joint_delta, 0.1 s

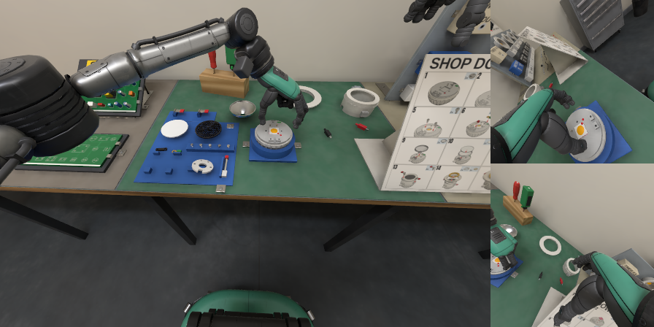R joints 143 64 -96 103 89 -85 39, 542 -274 1101, 1 0 -100, 100 0 1, 96, tips 15 -12 123, 21 106 124, 4 106 125, -13 107 122, -28 104 102. L joints 104 16 -86 67 114 -67 -46, 574 -68 884, -2 0 -100, 5 100 0, 72, tips 15 -3 124, 23 -90 125, 6 -91 125, -10 -40 66, -22 -39 60. Torso joints 152. Base. Head 3 37. Camera 192 3 1183, 62 4 -78, 4 -100 -1

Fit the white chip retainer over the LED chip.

R499499500500500501500500t500500500i500500500m500500500r500500500l500500500 L497550504516560414410499t500499500i500500500m500500500r500500500l500500500 E500499
